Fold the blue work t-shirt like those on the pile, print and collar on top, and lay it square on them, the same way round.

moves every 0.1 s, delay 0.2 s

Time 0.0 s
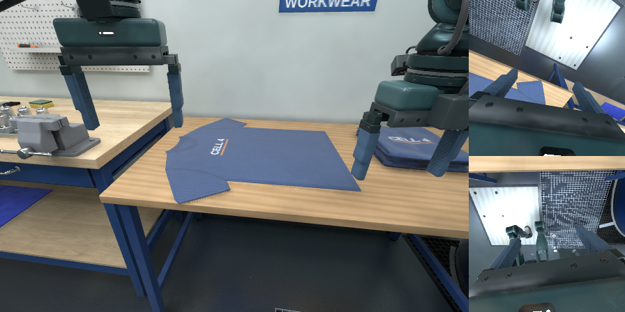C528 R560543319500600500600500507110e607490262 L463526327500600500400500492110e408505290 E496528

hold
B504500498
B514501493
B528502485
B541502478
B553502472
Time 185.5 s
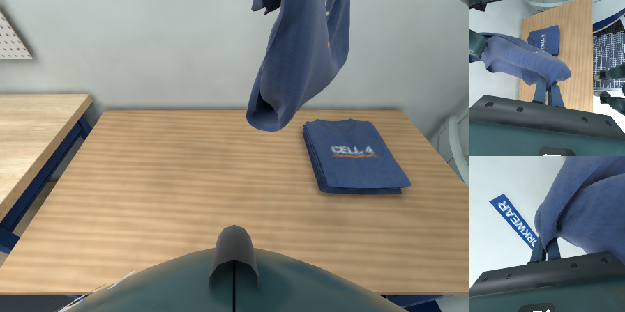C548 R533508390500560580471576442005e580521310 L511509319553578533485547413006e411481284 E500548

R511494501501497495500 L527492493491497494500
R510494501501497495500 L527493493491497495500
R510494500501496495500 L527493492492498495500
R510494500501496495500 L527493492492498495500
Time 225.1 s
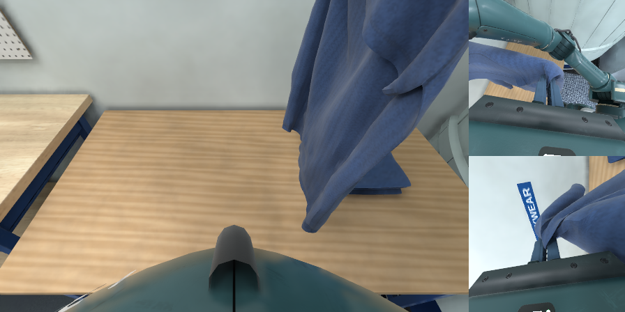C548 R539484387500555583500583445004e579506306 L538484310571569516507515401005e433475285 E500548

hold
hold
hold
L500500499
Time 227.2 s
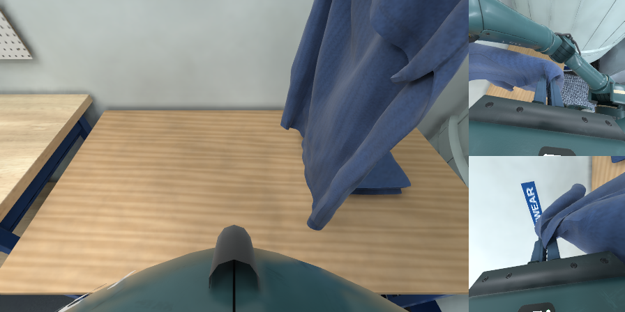C548 R539482387500555584500584445004e578505306 L538482310571568516507516401005e433475285 E500548

hold
hold
hold
hold
hold
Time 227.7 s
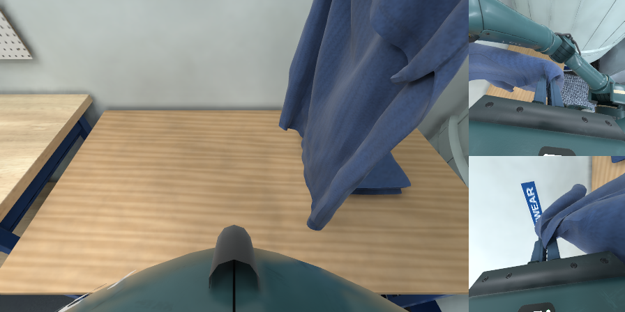C548 R539482387500555584500584445004e578505306 L538482310571568516507516401005e433475285 E500548

hold
hold
hold
hold
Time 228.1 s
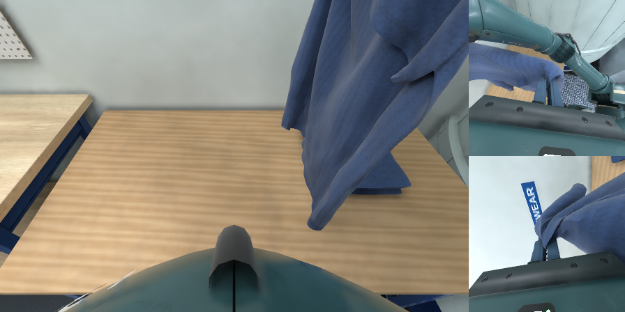C548 R539482387500555584500584445004e578505306 L538482310571568516507516401005e433475285 E500548

R500501500 L500501500
R500505500e499508501 L500505500e499505498
R500513501e498515501 L500513500e499512498
R500521501e499521501 L500520499e499519499
R500526501e503525501 L500525500e497523501
R500526500e503525501 L500525500e497523501
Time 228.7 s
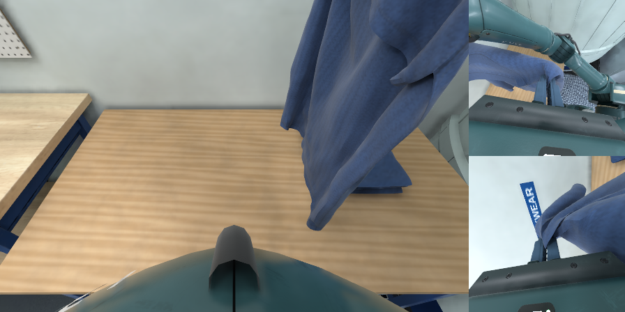C548 R539482387500555584500584445004e578507306 L539482311571568516507516401005e433476285 E500548

R500523500e501522500 L500523499e498522500
R500522500e500522500 L500522499e499522500
R500520500e500521500 L500521499e500522500
R500521501e500521500 L500521500e499522500
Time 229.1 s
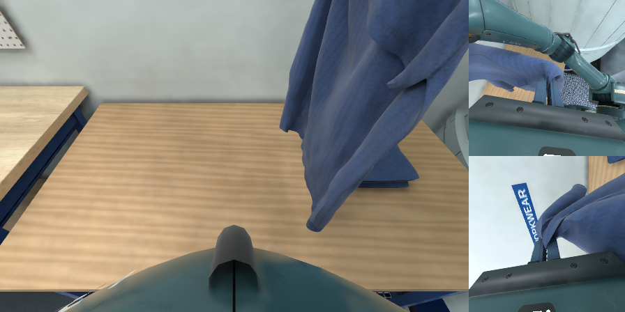C548 R539484387500555584500584445004e579508306 L539483310571568516507516401005e432476285 E500548

R499521501e500521500 L500521500e499521500
R499520500e499520500 L500519499e500520500
R499519500e499520500 L500519499e500521500
R500516500e498518499 L500516499e501521499
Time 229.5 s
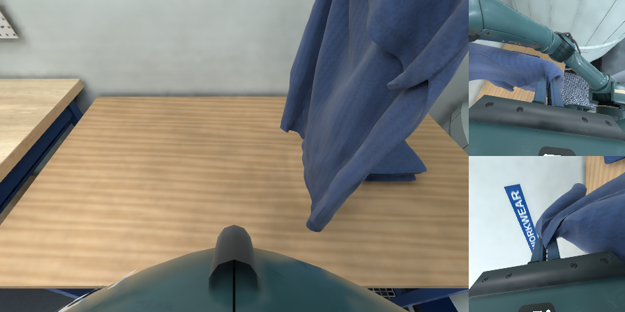C548 R539484387500555584500584445004e579508306 L539484311571568516507516401005e432476285 E500548

R500511500e497513499 L500511500e502516499
Le501507499
hold
hold
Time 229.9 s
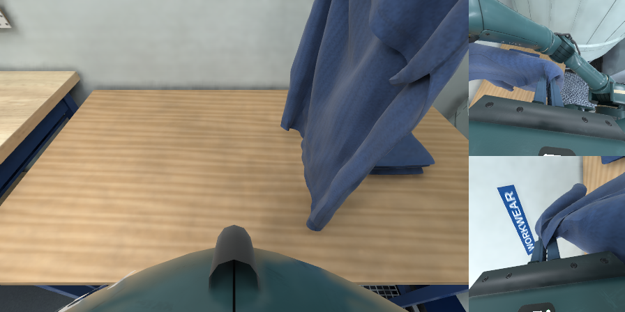C548 R539482387500555584500584445004e578505306 L538482311571568516507516401005e433475284 E500548

hold
hold
hold
hold
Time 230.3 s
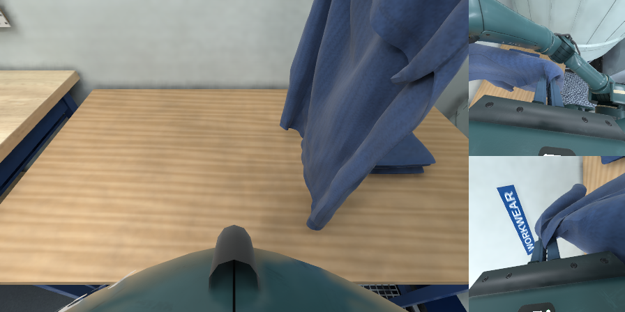C548 R539482387500555584500584445004e578506306 L539482310571568516507516401005e433475284 E500548

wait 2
R494508503500499501500 L494508501499501502500
R487516504499499502500 L487516503499501504500
R483522505498499502500 L483521505499500506500
R482522504498499502500 L482522504499500506500
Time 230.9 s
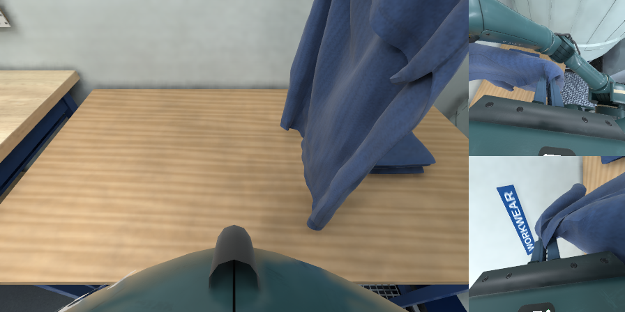C548 R537484388499555584499584445004e577507307 L537484311570570515506515401005e431476286 E500548

R482521503498499502500 L482522501499500506500
R481521502497498502500 L481521501499500505500
R479521501497498502500 L480520501499500505500
R478521501498499503500 L478521500499500504500
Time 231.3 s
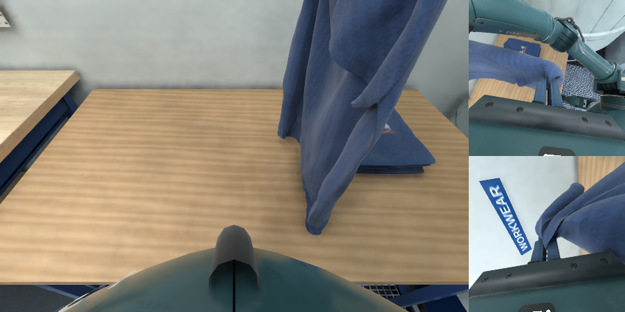C548 R530493389496558582498582442004e575511309 L530493312564575515505515401005e425478286 E500548

R477520501498499503500 L477521500499500505500
R476520501498498502500 L476521500499500505500e482505496
R476521501497498502500 L476521500499500505500
R477522501497499503500 L476520500499500504500
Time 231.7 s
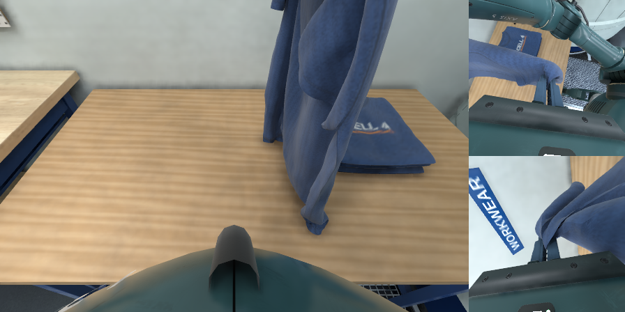C548 R521502389492561579496579439004e572515311 L521502313559579514505514401005e418480286 E500548

R476521500498499503500 L476521500499500505500
R477521500498499503500 L476521500499500505500
R477521500498498502500 L478521499499500505500
R479521501497498502500 L479522500499500504500
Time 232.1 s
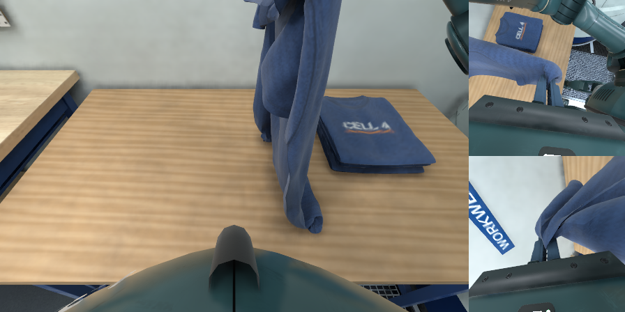C548 R511510390489563577494577436004e568519313 L511510313554583513504513401005e410483285 E500548

R480523501497498503500 L480523500499500505500
R482523501498499503500 L481523500499500505500
R484523500498499503500 L484523499499501505500e490504497
R485523500498499502500e493515503 L486523500499500505500
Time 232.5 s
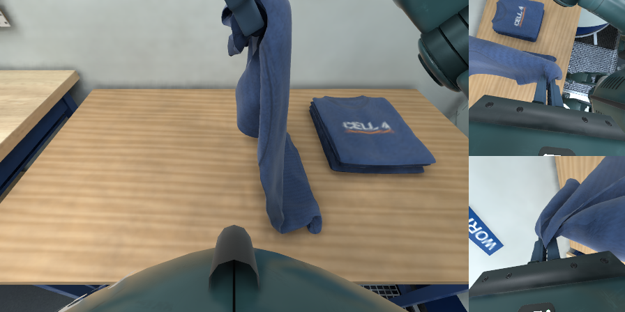C548 R502519390484566574493574433004e564523314 L502519313548587512504512401005e405486285 E500548

R488524500497499502500e493516503 L488523500500500504500
R489525500 L489525500500500504500
R490526500498499501500 L490526500499500504500
R490527500498499501500 L490526500498500505500
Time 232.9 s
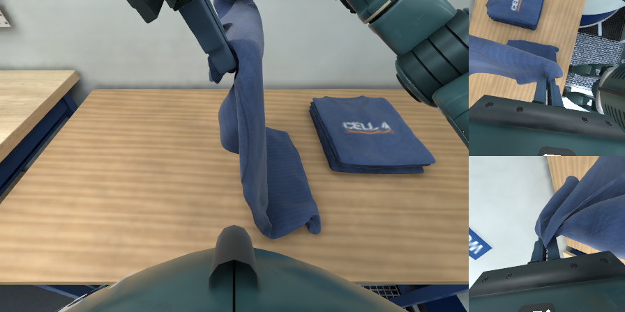C548 R496529390481568571492571430004e562530315 L496529313543590512503512401005e402488284 E500548

R491526501497499501500 L490527499499500505500
R491528501497499501500 L491528499499500505500
R492528500498499501500 L492527499499500504500
R493529500498499501500 L493528500499500504500
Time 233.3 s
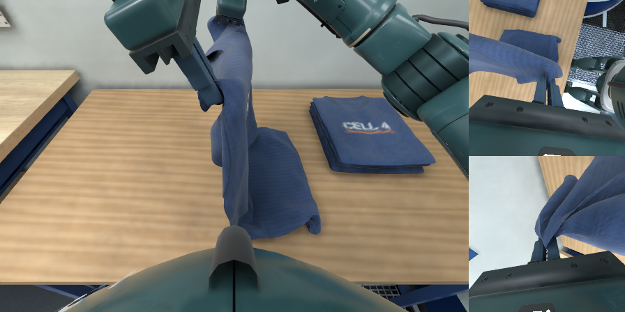C548 R492540390479570568492568427004e560535316 L492541313536592511502511401005e400491286 E500548

R494529500498500501500 L493528500499500504500
R494529500498500501500 L494530499499500505500e504502505
R495530500498499501500 L495530500499500505500e506501506
R496528500498499501500 L497528500499500504500
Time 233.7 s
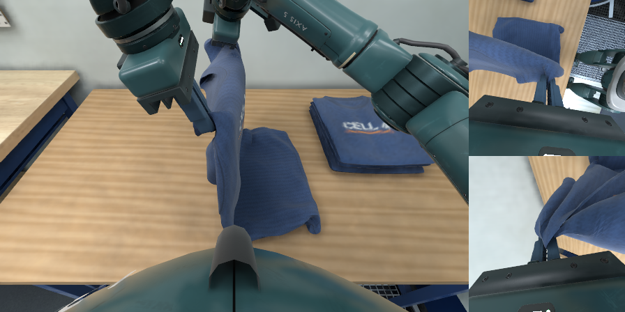C548 R489553390478572566491566425004e560541315 L489552313531595509502509400005e401493288 E500548

R498518500 L498517500
R499507500 L499507499500501501500
hold
hold
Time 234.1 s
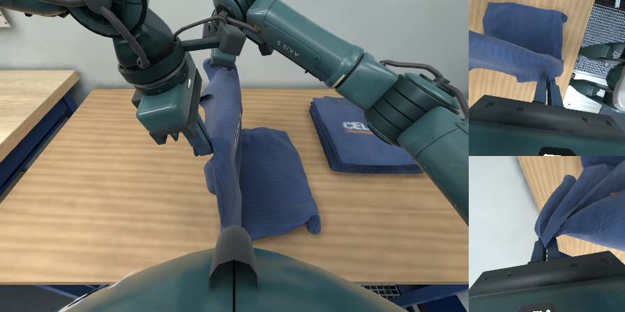C548 R488562390477573564491564424004e560545315 L488562313526596509501509400005e402494290 E500548

hold
hold
hold
R501499501
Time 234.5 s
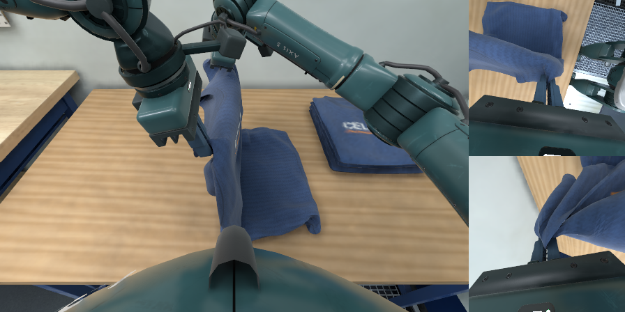C548 R488562390477573564491564424004e560545315 L488562313526596509501509400005e402494290 E500548

hold
hold
R500500500
hold
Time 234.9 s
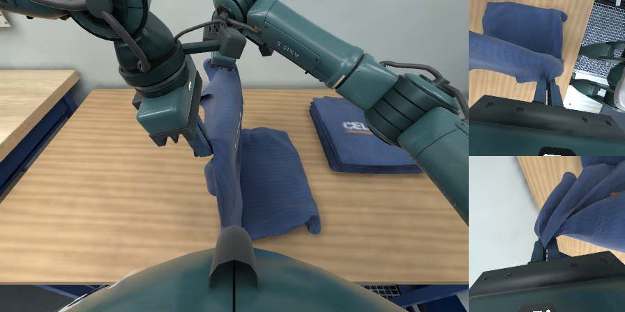C548 R488562390477573564491564424004e560545315 L488562313526596509501509400005e402494290 E500548

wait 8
B500501500
B500504500
B501509500
B501515500
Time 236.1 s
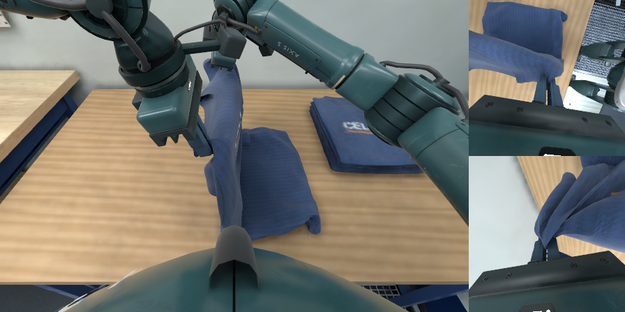C548 R488562390477573564491564424004e560545315 L488562313526596509501509400005e402494290 E500548

B501520500
B501524500
B502528500
B502531500
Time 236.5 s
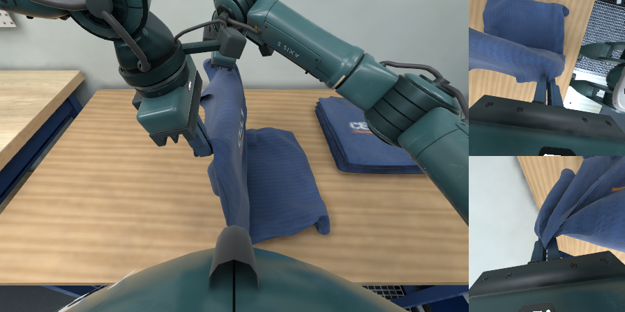C548 R488562390477573564491564424004e560545315 L488562313526596509501509400005e402494290 E500548

B502534500
B502536500
B502538500
B502539500
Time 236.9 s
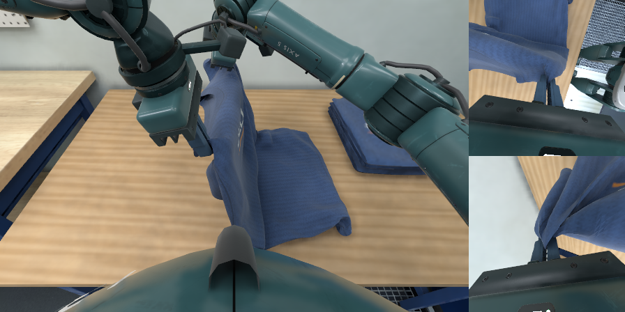C548 R488562390477573564491564424004e560545315 L488562313526596509501509400005e402494290 E500548

B502539500
B503539500
B503537500
B502535501
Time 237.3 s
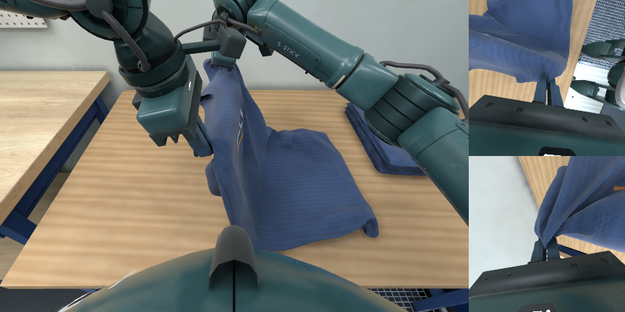C548 R488562390477573564491564424004e562545315 L488562313526596509501509400005e405494290 E500548

B501533500
B502530500
B502527500
B501522500
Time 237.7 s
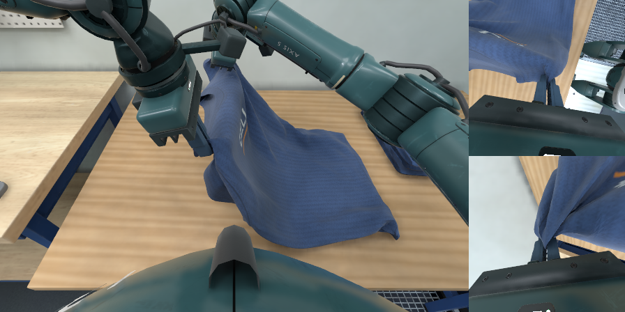C548 R488562390477573564491564424004e562545315 L488562313526596509501509400005e404494290 E500548

B501518500
B501513500
B501508500
hold
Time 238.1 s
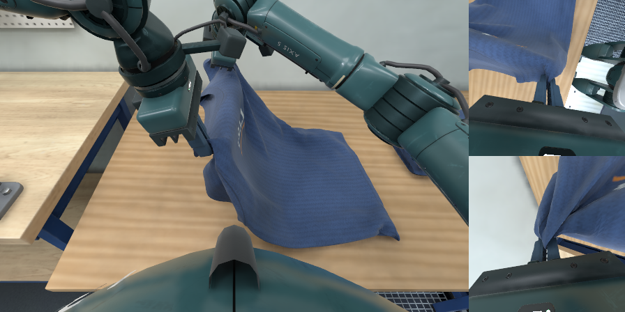C548 R488562390477573564491564424004e561545315 L488562313526596509501509400005e403494290 E500548

hold
hold
hold
hold
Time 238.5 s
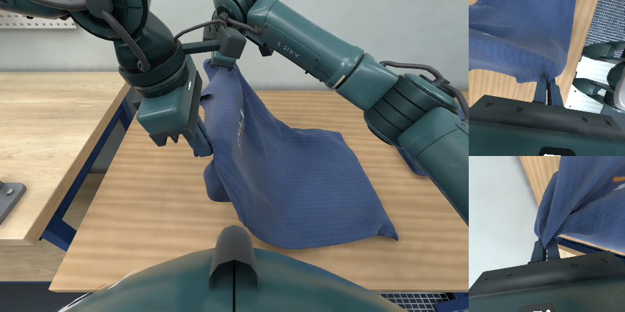C548 R488562390477573564491564424004e560545315 L488562313526596509501509400005e402494290 E500548

L500500500
hold
R500500500
hold
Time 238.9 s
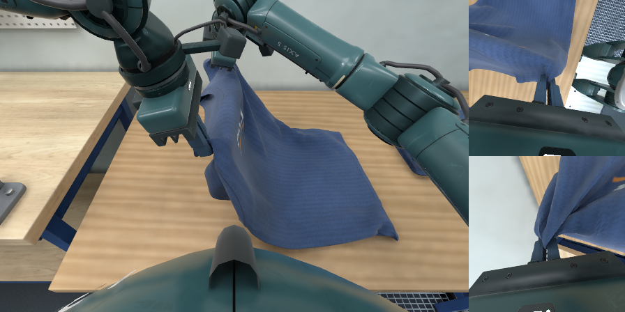C548 R488562390477573564491564424004e560545315 L488562313526596509501509400005e402494290 E500548

hold
hold
hold
hold
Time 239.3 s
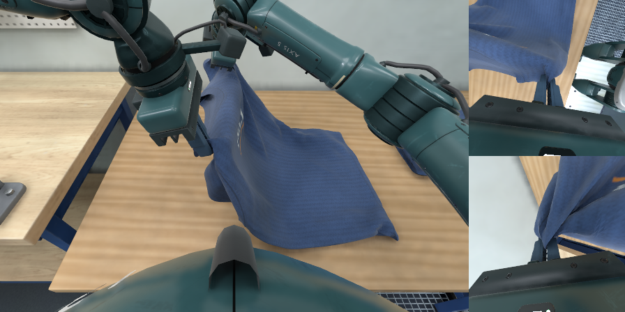C548 R488562390477573564491564424004e560545315 L488562313526596509501509400005e403494290 E500548

hold
hold
hold
hold
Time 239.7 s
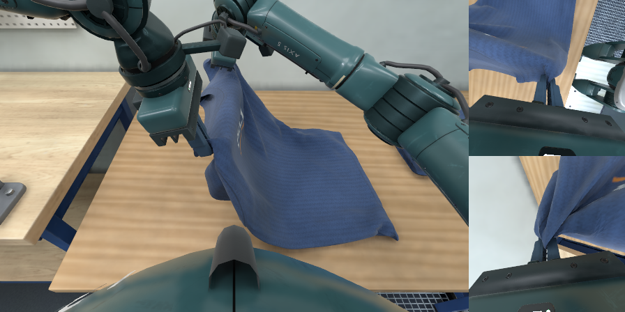C548 R488562390477573564491564424004e560545315 L488562313526596509501509400005e403494290 E500548

hold
hold
hold
hold
hold
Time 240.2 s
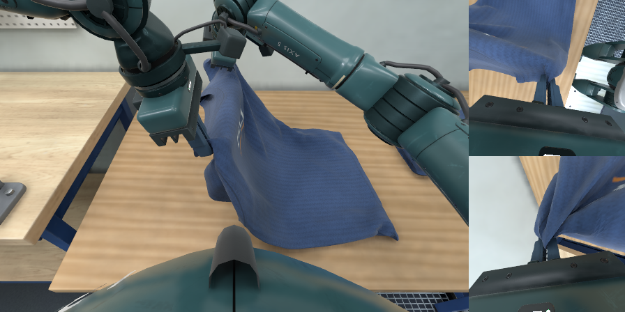C548 R488562390477573564491564424004e560545315 L488562313526596509501509400005e403494290 E500548

hold
hold
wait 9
R498501498 L498501498
R491509489499499501500 L491509488499500502500
